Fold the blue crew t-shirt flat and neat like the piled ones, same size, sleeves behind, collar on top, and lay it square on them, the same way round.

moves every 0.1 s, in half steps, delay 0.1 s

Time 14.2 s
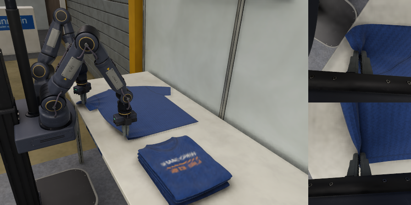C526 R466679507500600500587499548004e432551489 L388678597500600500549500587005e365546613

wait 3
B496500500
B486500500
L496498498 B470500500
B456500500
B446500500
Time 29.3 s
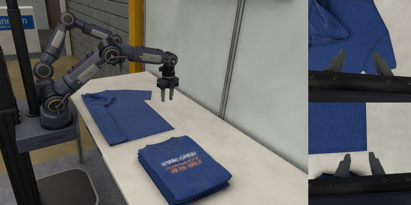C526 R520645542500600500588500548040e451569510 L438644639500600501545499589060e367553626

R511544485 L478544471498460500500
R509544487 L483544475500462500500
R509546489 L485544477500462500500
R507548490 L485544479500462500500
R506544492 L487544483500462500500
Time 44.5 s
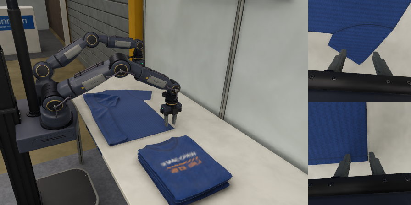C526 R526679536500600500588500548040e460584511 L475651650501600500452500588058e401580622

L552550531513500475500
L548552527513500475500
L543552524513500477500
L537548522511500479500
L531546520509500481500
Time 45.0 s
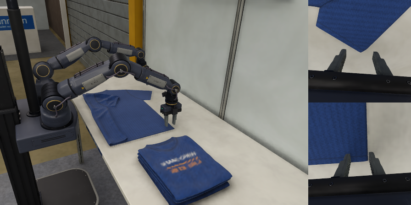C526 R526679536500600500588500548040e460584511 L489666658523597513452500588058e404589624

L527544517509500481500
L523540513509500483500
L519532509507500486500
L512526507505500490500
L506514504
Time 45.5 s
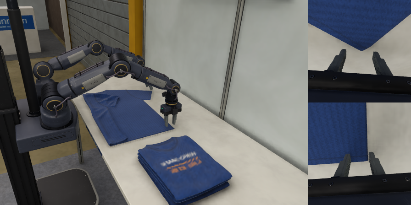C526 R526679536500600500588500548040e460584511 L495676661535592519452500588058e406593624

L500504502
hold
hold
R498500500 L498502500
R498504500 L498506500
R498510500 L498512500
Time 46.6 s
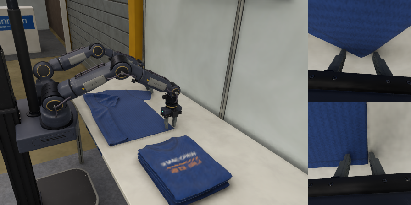C526 R526683536500600500588500548040e461587511 L496682662535592519452500588058e407597625

R498504500 L498506498
hold
hold
R498504500500500500497 L496504500502500500497
R498504500500500500508
R496504498
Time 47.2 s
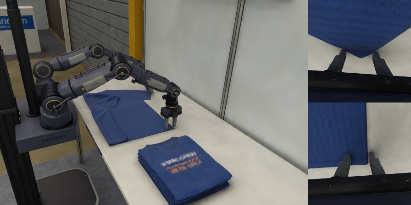C526 R526683536500600500588500548040e461588512 L496682662536591519452500588058e407597625

L498504498500500502508
R494504498
R494504498500500500497 L496504498500500500497
R494504496
R494504496
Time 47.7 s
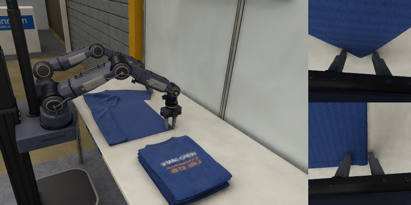C526 R526683536500600500588500548037e461587511 L496682662536591519452501588056e407597625

R494504496500500500496
R494502496
R494504496500500500497 L498504500500500502497
R494504496
R494504498500500498497 L496504500502500502497
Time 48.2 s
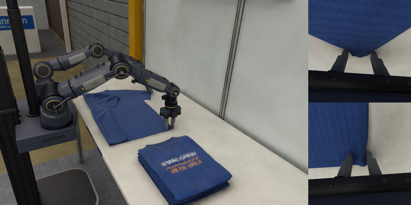C526 R525683536500600500588500548030e461586511 L496682662536591519452501588049e407597625

R494504496
R494504496500500500497 L496504498500500502497
R494504496
R494504498500500500497 L496504500500500500497
R492504496
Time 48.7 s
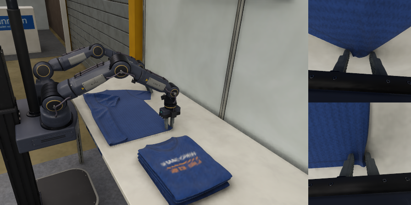C526 R524683535500600500588500548021e460585511 L496682662536591519452500588041e407597625

R494504496500500500497 L496504500500500502497
R494504496
R494504496500500500497 L496504498500500502497
hold
R494504496500500500497 L496504498502500500497
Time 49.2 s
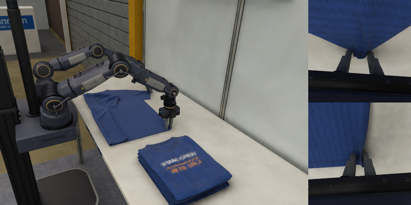C526 R523683535500600500588500548015e460584510 L496682662536591519452500588035e407597625

R492504496
R492504496500500500497 L496504500500500502497
L496504500500500502500
R494504498500500500497 L498504500500500500497
hold
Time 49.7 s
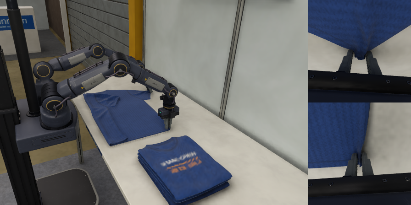C526 R522683534500600500588500548006e459583510 L496682662536591520452500588026e407597625

R496504498 L496504500500500502497
hold
L496504500500500500497
hold
L496504500500500502497
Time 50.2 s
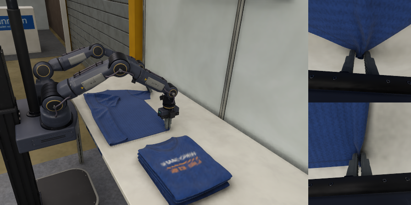C526 R522683534500600500588500548006e459583510 L496682662536591519452501588021e407597625

hold
L496504498502500500497
hold
L496504500500500502497
hold
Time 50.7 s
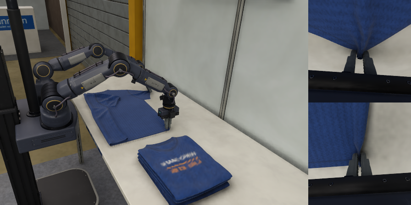C526 R522683534500600500588500548006e459583510 L496682662536591520452500588012e407597625

L498504500500500500497
hold
L496504500500500500497
hold
hold
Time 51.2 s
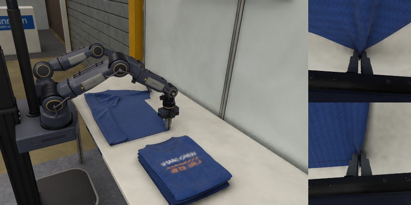C526 R522683534500600500588500548006e459583510 L496682662536591519452500588005e407597625

hold
hold
R498504498500500500504 L496504498500500502497
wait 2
R496502498 L496502500
R496496498 L496488498
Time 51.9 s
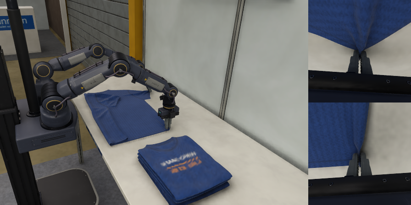C526 R522683534500600500588500548005e459583510 L496682662536591519452500588004e407597625

R496490498 L496474498500500500504
R496484498 L496460498500500500500
R496482498500500500504 L492456498
R496482498 L490456497
R496484498 L488454495500500502500
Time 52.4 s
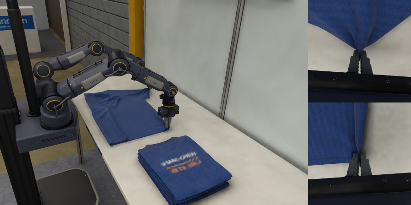C526 R522680534500600500588500548005e458581509 L495674662536591519452500588004e405591624

R494482496 L486452493
R492482496 L483450491498500502500
R490480497 L477446489498500502500
R490482495 L473446487
R488480493 L469444484498500502500
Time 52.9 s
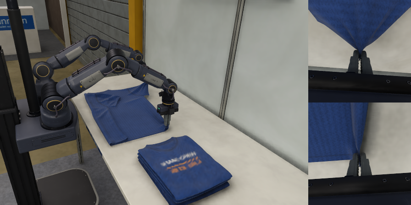C526 R520676533500600500588500548005e456577508 L491662659534592519452500588004e400580623

R486482493 L463446482498500504500
R484480493 L459448478498500504500
R481482491 L455450476498500504500
R481482489 L449452475498500504500
R479482489 L444452471498500504500
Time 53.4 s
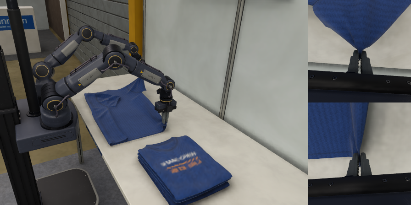C526 R517672531500600500588500548005e453572506 L481648654531593517452500588004e391566620

R477482489e489482487 L440456467498500504500
R475484489e487482485 L436460465496500506500
R473488487e487482487 L432466466496500506500
R473490487e487482491 L432472464496500506500
R473490485e487482491 L428476462496500506500
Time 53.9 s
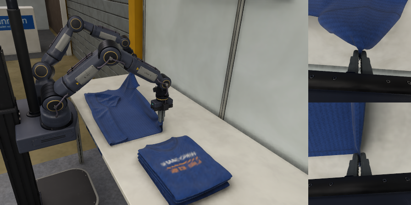C526 R511668528500600500588500548005e449566502 L465638646528595515452500588004e377553616

R473492485e485484489 L428482462496500506500
R473494485e485484489 L426488462496500506500
R473494485e487486491 L428494462496500506500
R473498487e487486491 L430500464
R473500487 L430504464498500506500
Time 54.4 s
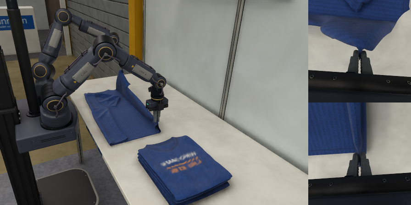C526 R505667524500600500588500548005e445562499 L447635636523596513452500588004e362545613

R473500487 L432508466496500506500
R475502487 L436512465496500506500
R477504489 L440516469496500506500
R479504489 L444518471496500506500
R481504489 L446522473496500506500
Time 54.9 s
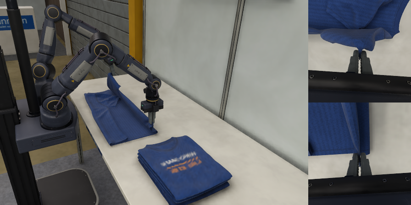C526 R499668522500600500588500548005e442559497 L430638627519598510452500588004e351541611

R481506489 L450524473
R483506491 L455524476498500504500
R483506491 L459524480498500504500
R486506493 L463524482496500504500
R488506493 L467524482496500504500
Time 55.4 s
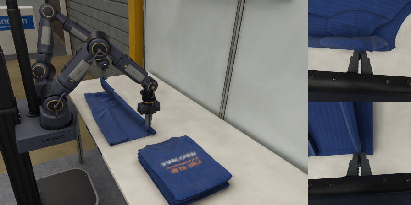C526 R494669519500600500587500548005e441558496 L419645621515599508452500588004e347540611

R490506495 L471522484498500504500
R490506495 L475520487498502504500
L484512493
hold
R498498500
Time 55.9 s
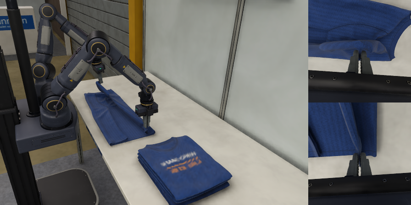C526 R493671518500600500588500548005e441557496 L413650618512599506452500588004e347541611

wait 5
R498498500 L498500498
L502500500
R502498502 L508500506
R506498504 L519500511502500498500
R510496507 L529500516502500496500
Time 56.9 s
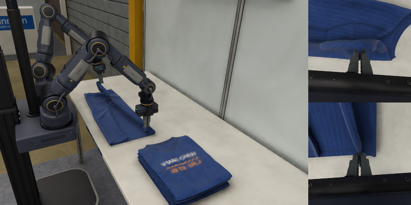C526 R493671518500600500588500548005e441558496 L416650619512599507452500588004e349541611

R515496509 L541500524502500496500
R519496511 L550500529504500496500
R521496511 L556502531504500494500
R523494513 L562502533504500494500
R523494513 L562502535504500494500
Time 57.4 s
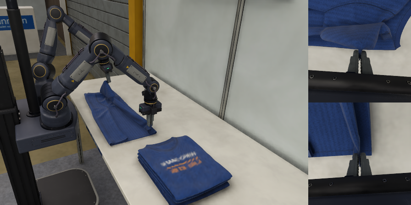C526 R498670521500600500588500548005e444560498 L429650626516598509452500588004e359544613

R523496513 L560502535504500494500
R519496511 L556502531504500494500
R517494511 L548500527502500494500
R513496509 L539500522502500496500
R508496506 L525500515
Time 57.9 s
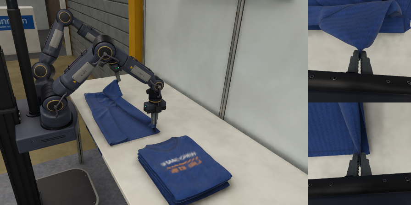C526 R504669524500600500588500548005e446563500 L443651634520597511452500588004e369548615

L512500505
R496498498 L496500498
R490500495 L481504491
R483502491 L467506484498500502500
R477504489 L459510480496500504500
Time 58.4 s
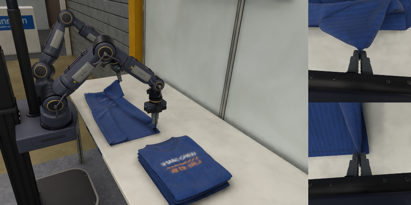C526 R503670524500600500587500548005e446562500 L442652633520597511452500588004e368548615

R475506487 L457516478496500506500
R475508487 L457522476496500506500
R477510487 L457524476496500506500
R479512489 L461526480496500506500
R481512491 L465528484498500506500
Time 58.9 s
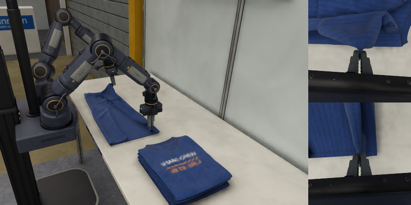C526 R497672521500600500588500548005e444560498 L431658627515599508452500588004e366547614

R488510493 L473524487498500506500
R492506494 L481518491
R494502496 L490510495
R496500500 L494504498
L496500498
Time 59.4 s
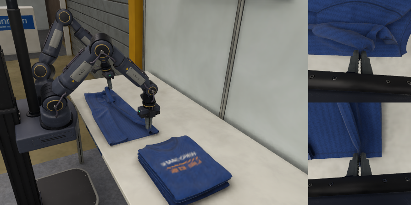C526 R495674519500600500588500548005e444560498 L427662625512599507452500588004e367547614

hold
hold
hold
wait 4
R500496500 L504490502
R502494502 L508480506500500498500
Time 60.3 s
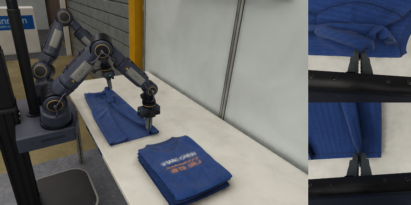C526 R495674520500600500588500548005e444560498 L427662625512599507452500588004e367547614

R504490504 L515470509502500496500
R504490504 L517468511504500494500
R508488506 L523462513504500494500
R510488505 L529458514504500494500
R510488507 L535458518504500494500
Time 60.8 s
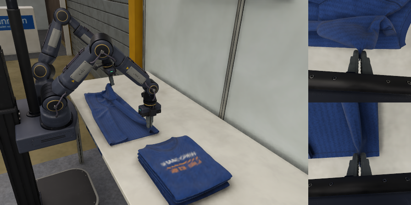C526 R497672521500600500588500548005e444560498 L432654628516598509452500588004e364545613

R512488507 L537460522504500494500
R515486509 L541460524504500492500
R515488509 L545462526506500492500
R515488509 L550468527506500492500
R517490509 L554470529505500490500
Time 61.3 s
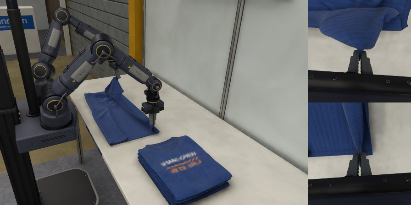C526 R501669523500600500588500548005e445561499 L442645633522597512452500588004e364546614

R517490509 L556476531503500490500
R517492509 L558482531506500492500
R517494509 L556490531506500492500
R517494509 L554492529506500492500
R515496509 L552494529504500492500
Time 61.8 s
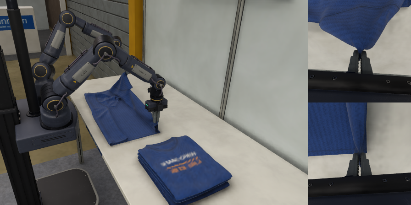C526 R506667525500600500588500548005e447563501 L459640642529594517452500588004e374551615

R512498507 L548500527504500492500
R512498507 L541504526504500494500
R510496505 L537502520504500494500
R508498506 L531502516
R504498504 L523502513502500496500
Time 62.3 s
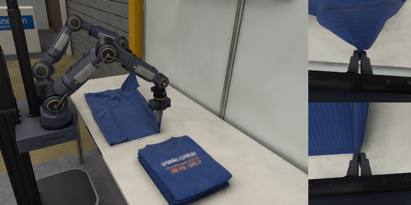C526 R510667527500600500588500548005e449565503 L471640649534592519452500587004e381556617

R502498502 L512502507
hold
L498498500
hold
hold
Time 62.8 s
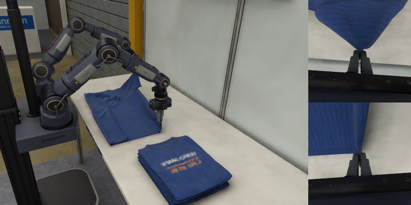C526 R510667528500600500588500548005e449566503 L473641650536591520451500587004e383557618

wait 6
R496496498e502502494 L488500495
R492494496e500498492 L477500489498502502500
R490494495 L473496485
R490496495 L473490485498500502500
R488498495 L469488482498500504500
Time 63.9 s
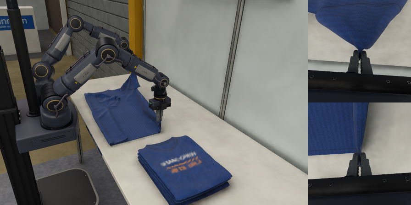C526 R509666527500600500588500548005e448565501 L470641648535592519452500588004e379555617

R486498493 L465486480
R483498491 L461488478498500504500
R481498491 L457490476498500504500
R481500491 L453494475498500504500
R479502491 L450496473496500504500
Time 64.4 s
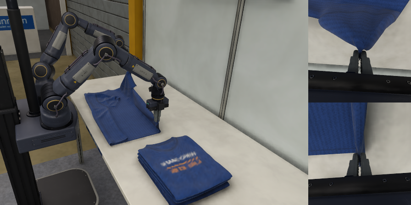C526 R506666525500600500587500548005e446562500 L460638643532593518452500588004e371549615

R481502491 L450502471496500506500
R481504491 L448506471
R481504491 L450510473498500504500
R481504491 L452514473496500504500
R483506491 L455518474496500506500
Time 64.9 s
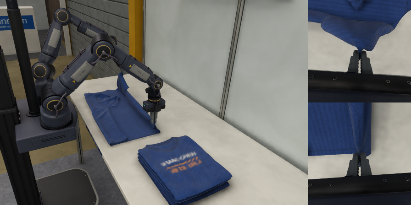C526 R501668523500600500588500548005e444560498 L448639635528595515452500588004e363545613

R485506491 L459520476
R486508493 L463522480498500504500
R486506495 L467522482498500504500
R488506495 L471522484498500504500
R492504494 L477518487
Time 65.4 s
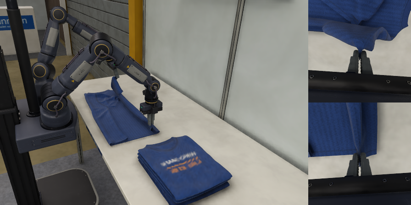C526 R498670521500600500588500548005e443559497 L438645630525596514452500588004e360544612

R494504494 L481516489498500502500
R494502496 L486512493
L490508495
hold
R498500500
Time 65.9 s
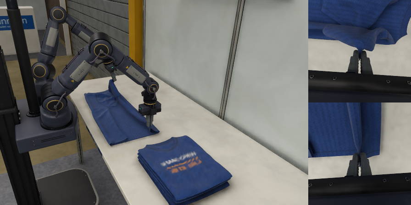C526 R497671520500600500588500548005e443559497 L435649628523596513452500588004e360544611

L498498500
hold
hold
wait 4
R504492504 L517488511
R512488507 L535478522502500498500
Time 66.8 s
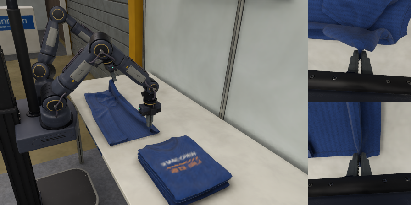C526 R497671520500600500588500548005e443559497 L436648628523596513452500588004e361544612

R515486509 L543476526504500494500
R515488509 L541478526504500492500
R515490509 L539480524504500492500
R517492511 L541482526506500492500
R517492511 L543484526506500492500
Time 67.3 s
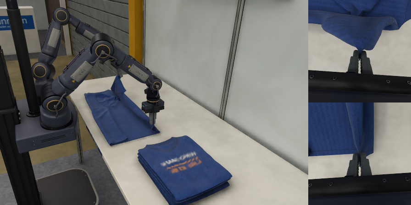C526 R502668523500600500588500548005e445561499 L448643635529594516452500588004e365546613

R517492509 L544486528506500492500
R517494509 L544490528504500492500
R517496511 L546494528504500492500
R517498511 L548498527504500492500
R519500511 L550502529504500492500
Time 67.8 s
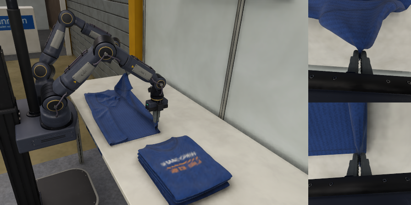C526 R506667525500600500588500548005e446563500 L459641642534592519452500588004e370549614

R521504511 L556508533504500494500
R525504513 L560516535504500494500
R525506515 L562524537504500494500
R523508515 L560526537504500494500
R521510513 L556528533504500494500
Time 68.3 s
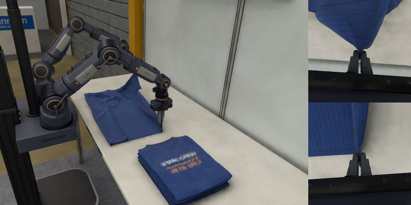C526 R513669529500600500588500548005e451568504 L476646652539589522452500588004e385559618

R519508509 L550528527504500494500
R512504505 L533524518504500492500
R506502504 L519520511506500492500
R498500500 L498514502507500490500
R492496496 L485512491507500486500
